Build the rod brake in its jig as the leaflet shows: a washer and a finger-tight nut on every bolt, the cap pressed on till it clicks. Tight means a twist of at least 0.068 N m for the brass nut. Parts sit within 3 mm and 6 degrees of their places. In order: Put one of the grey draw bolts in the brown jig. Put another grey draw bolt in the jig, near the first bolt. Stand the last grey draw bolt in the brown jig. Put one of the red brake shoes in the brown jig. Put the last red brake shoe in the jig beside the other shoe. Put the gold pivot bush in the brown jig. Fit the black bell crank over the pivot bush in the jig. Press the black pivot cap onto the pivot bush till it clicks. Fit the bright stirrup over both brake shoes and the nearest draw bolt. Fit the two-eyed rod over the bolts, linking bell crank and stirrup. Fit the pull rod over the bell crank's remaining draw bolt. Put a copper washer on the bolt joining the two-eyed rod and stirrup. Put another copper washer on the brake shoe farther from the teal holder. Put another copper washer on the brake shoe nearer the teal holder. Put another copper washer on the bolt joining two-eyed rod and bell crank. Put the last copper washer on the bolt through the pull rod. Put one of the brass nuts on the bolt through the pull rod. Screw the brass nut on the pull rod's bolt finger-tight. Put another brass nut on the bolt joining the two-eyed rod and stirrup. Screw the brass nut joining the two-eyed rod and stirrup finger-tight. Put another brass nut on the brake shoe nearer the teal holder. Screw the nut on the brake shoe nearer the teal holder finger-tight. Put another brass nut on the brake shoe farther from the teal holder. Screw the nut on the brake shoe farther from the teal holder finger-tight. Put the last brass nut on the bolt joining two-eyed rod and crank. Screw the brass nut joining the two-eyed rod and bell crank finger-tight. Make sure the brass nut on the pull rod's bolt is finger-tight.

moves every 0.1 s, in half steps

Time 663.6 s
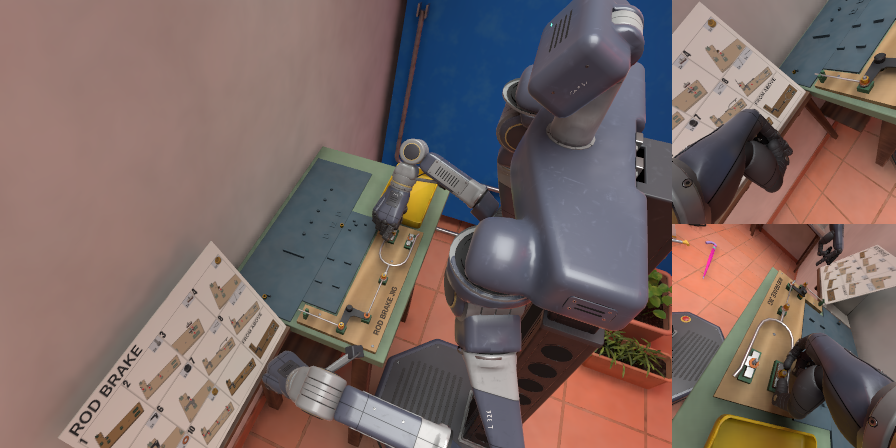C550 R537747449500600500450500413008t517530606i518563608m506543574r490540567l479539560e605718432 L476736339500600500566500425000t521456580i518453624m506456574r490460566l478461560e560691283

R503500501500478500500
R503498501500486500500t500504500i500496500
Rt500505500i500495500
R502500499500498500500
Ri500495500
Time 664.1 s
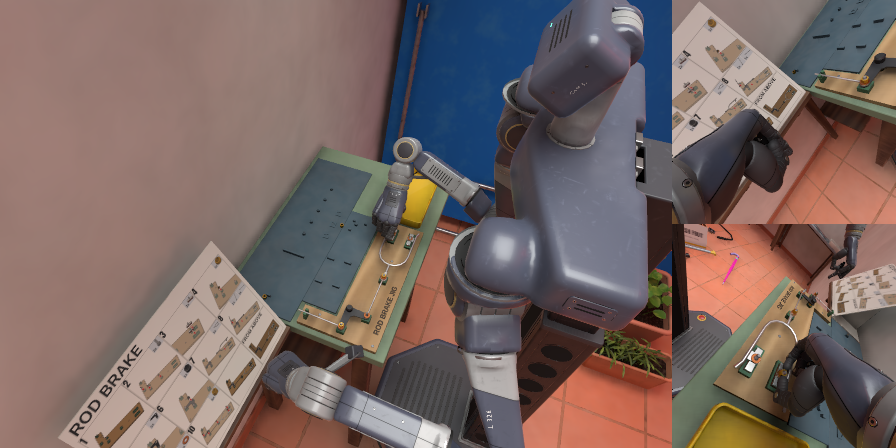C550 R537747449500600500461500408002t517534606i518559608m506543574r490540567l479539560e602719434 L476736339500600500566500425000t521456580i518453624m506456574r490460566l478461560e560691283

Ri501495500
Rt500497500i501495500
Rt500499499i500499499r500500499
Rt500503498i500498498m500500498r500500497l500500498
R503500503t501504498i501497497m500500497
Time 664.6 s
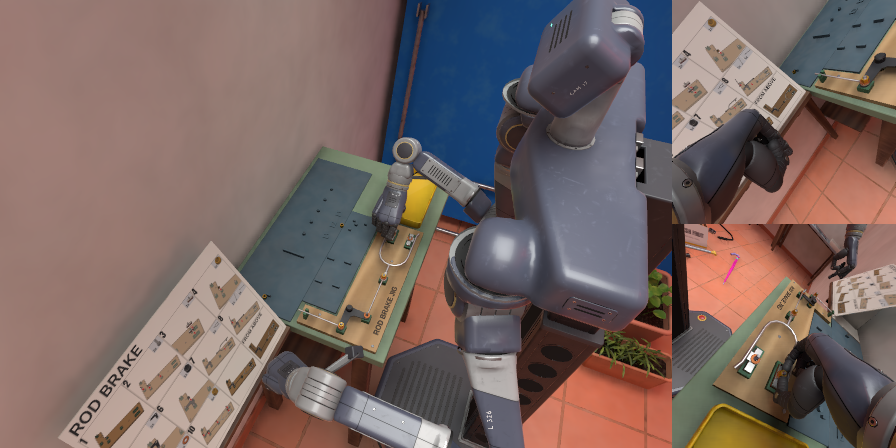C550 R537747449500600500461500408001t517534606i519557608m506543574r490540566l479539559e602719434 L476736339500600500566500425000t521456580i518453624m506456574r490460566l478461560e560691283

Rt501504499i501496498m500500497r500500497l501500497
Ri501495498m500500497r500500497l501501497
Rt500503499m500500497r500500497
Rm500500497r500500497l500500498
R503500501500504500500t500505498i501494497m500500497r500500497l500500498
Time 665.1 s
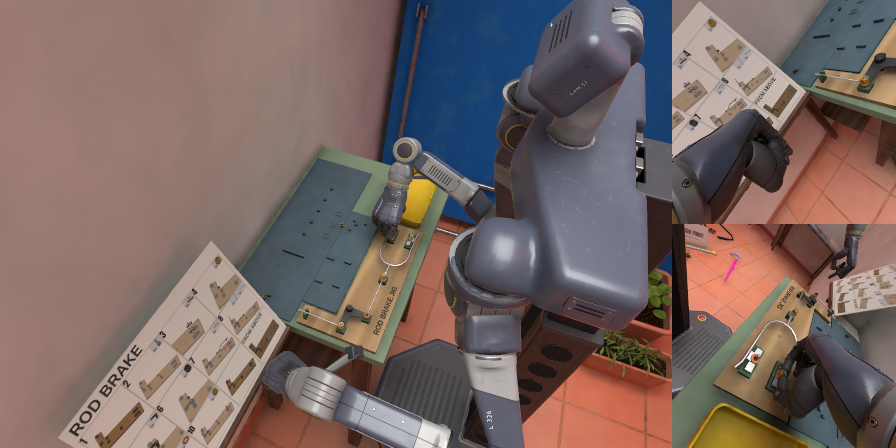C550 R537747449500600500461500408000t518535606i519556608m506544569r490540561l479540555e602719434 L476736339500600500566500425000t521456580i518453624m506456574r490460566l478461560e560691283

R503500503500518500500t501510495i502489494m500500497l500500498
R503500503500534500500t502515492i503485491m500500497r500501498l500501498
R503500503500542500500i503485490m500500497r500501498l500501498
R503500503500544500500t502515492i502484490
R502500504500544500500m500501498r500501498
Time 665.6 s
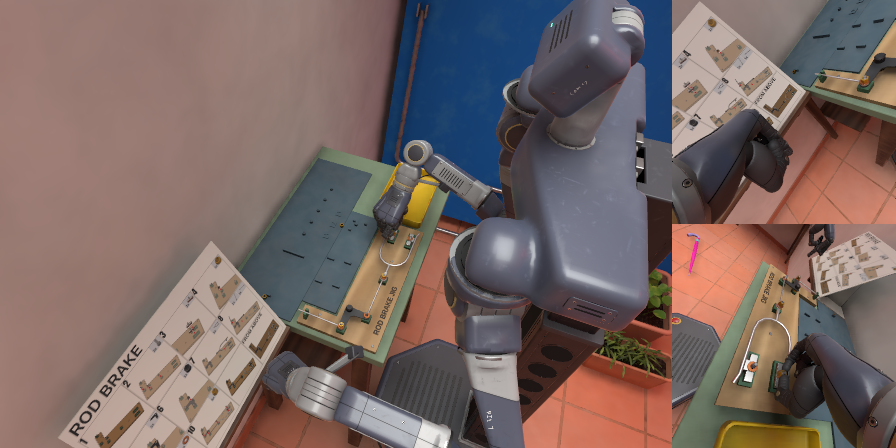C550 R537747449500600500435500424000t517536606i518556608m507544564r490541558l478541552e609718430 L476736339500600500566500425000t521456580i518453624m506456574r490460566l478461560e560691283

R503500503500544500500l500501499
R503500503501542502500r500501499
R503502503501542502500
R503502503500544500500i504484489r499502499
R503502503500544500500
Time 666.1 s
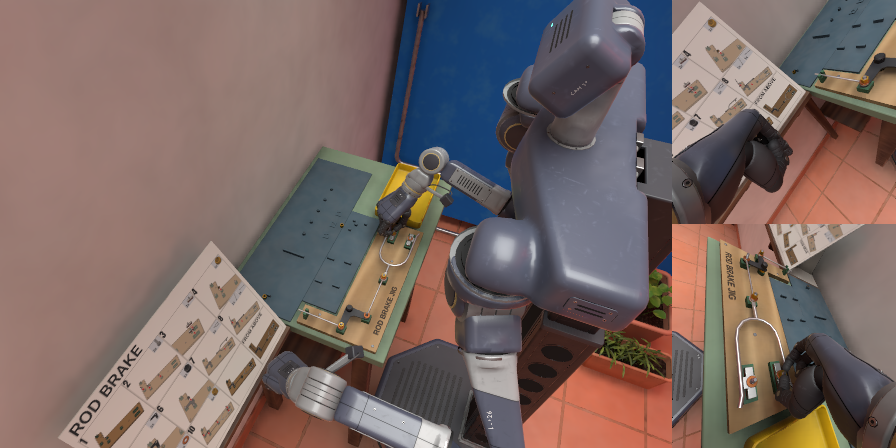C550 R537747450500600500410500456000t516536606i518556608m506545563r490542556l478542551e621713424 L476736339500600500566500425000t521456580i518453624m506456574r490460566l478461560e560691283

R503502503500544500500
R503502503500542500500
R503502501500542500500
R503502501500544500500
R503502501500544500500
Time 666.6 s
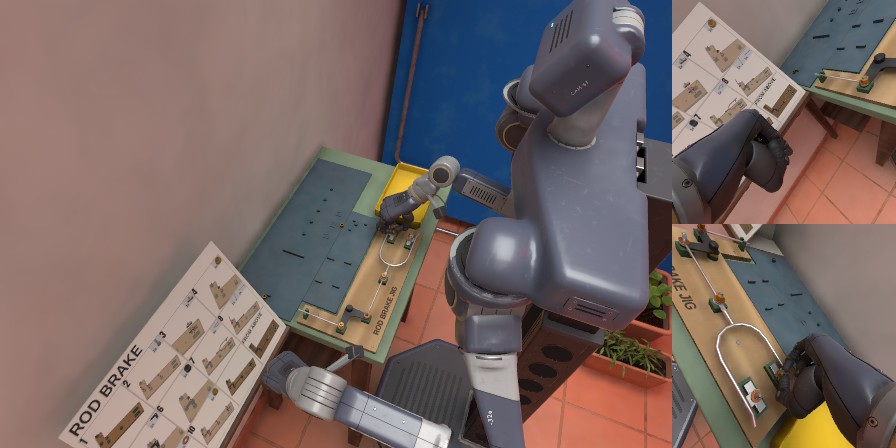C550 R537746450500600500400500496000t516536606i518556608m506545563r490543556l478542551e629708417 L477735339500600500566500425000t521456580i518453624m506456574r490460566l478461560e560691283

R504502498500542500500e515478465
R504502498500542500500
R501502497500540500500
R501502497500524500500
hold
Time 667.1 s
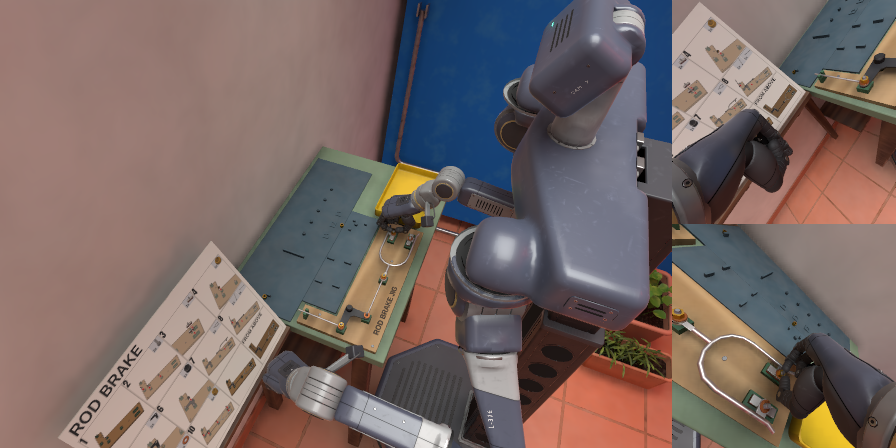C550 R538746450500600500405500530000t515536606i519555608m506545563r490543556l478542551e631703409 L477735339500600500566500425000t521456580i518453624m506456574r490460566l478461560e560691283

R501502497500500500500t506515491
hold
Rt505512494i503488493
Rt502504498i501496498
Rt500499500i500501500
Rt500498500i500502500
Rt500496500i500504500
Rt500495500i499504500
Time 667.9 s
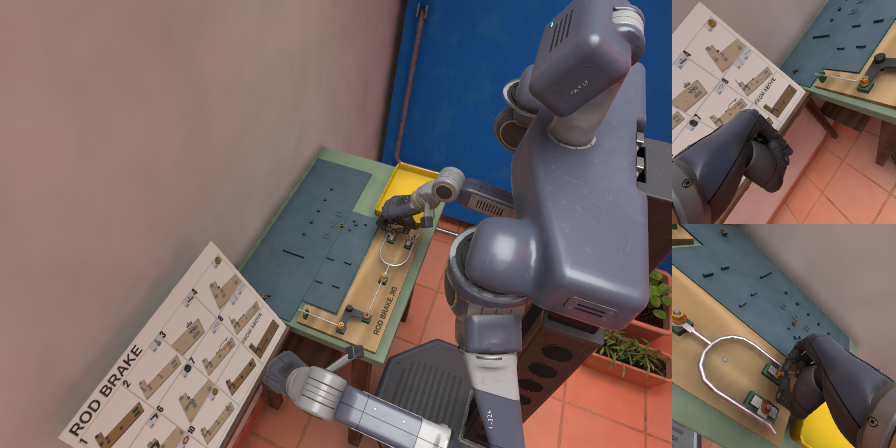C550 R538747450500600500405500531002t515534606i519557608m506545563r490543556l478542551e632703409 L476736339500600500566500425000t521456580i518453624m506456574r490460566l478461560e560691283

Rt501493502i499507500m500499505r500498504l501498502
Rt502497501m500500506r500499504l501497503
R501500502t502500500m500500506r500498507l500498505
Rt502502499i500502500m500500506l500499504
Rm500499505r500500504
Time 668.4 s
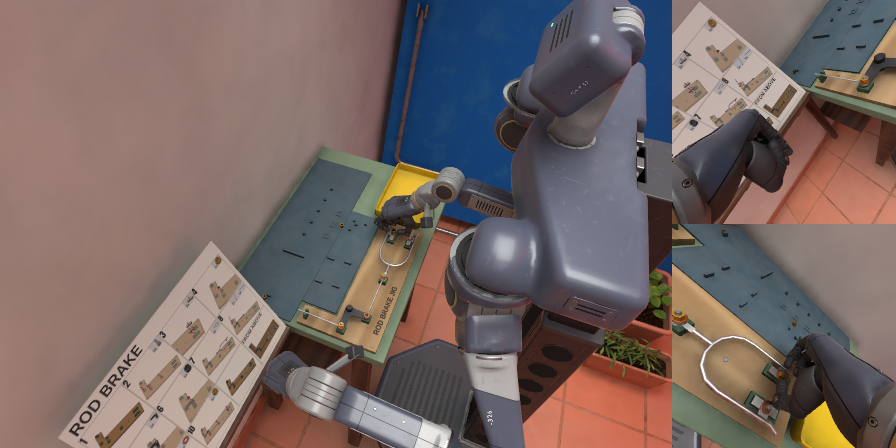C550 R538747450500600500405500531010t517529607i518564608m506544570r490541562l478539556e631703409 L476735339500600500566500425000t521456580i518453624m506456574r490460566l478461560e560691283

Rr500500502l501500502
Rr500500502l501500502
hold
Rr500500502l500500502
Rm500500501
Ri499499499
R502500499500498500500
R502500499500490500500i500499500
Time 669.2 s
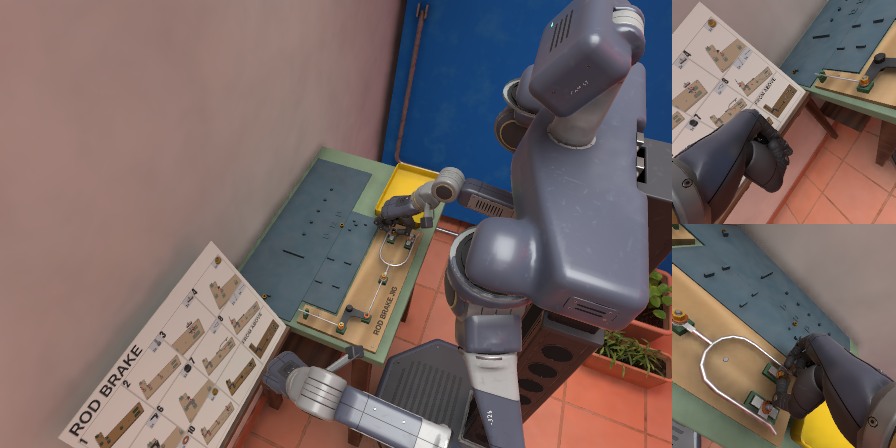C550 R538747450500600500405500530009t517530606i518564607m507543574r490541566l478539560e631703409 L476736339500600500566500425000t521456580i518453624m506456574r490460566l478461560e560691283

R501500502500480500500
R501500502500464500500
R501500502500452500500
R500500500498444501500
R500500500498442501500
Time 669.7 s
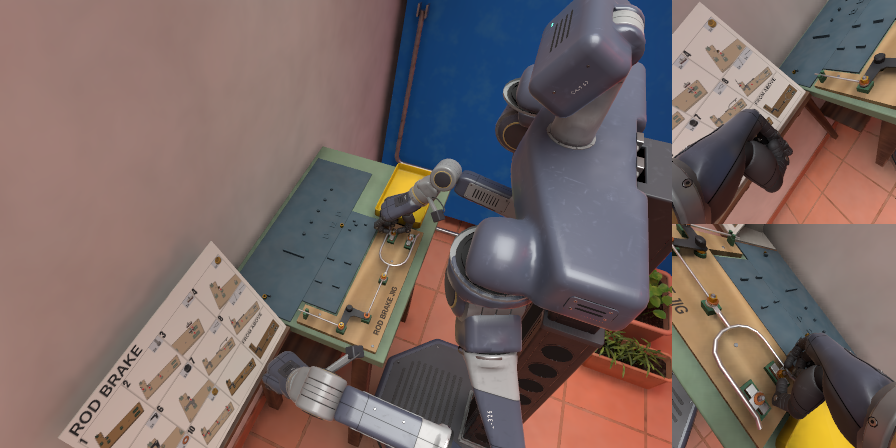C550 R537747450500600500400500494008t517530606i518564608m507543574r490541566l478539560e629708418 L476735339500600500566500425000t521456580i518453624m506456574r490460566l478461560e560691283

R500500500500444500500
R500500500500448500500
R500500500500454500500
R503500501500464500500
R503500501500476500500
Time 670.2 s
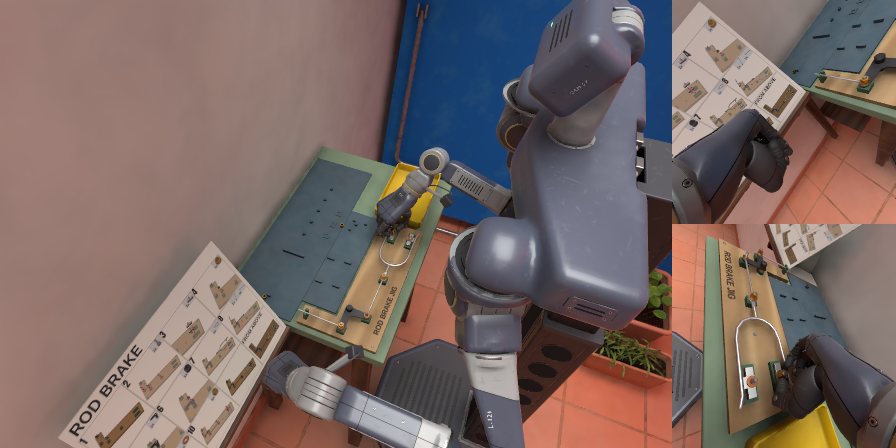C550 R537747450500600500413500451008t517530606i518564608m507543574r490541566l478539560e620714425 L476736339500600500566500425000t521456580i518453624m506456574r490460566l478461560e560691283

R502500499500484500500t500504500i500496500
Rt500505500i500495500
hold
Ri500495500
Rt500497500i500495500
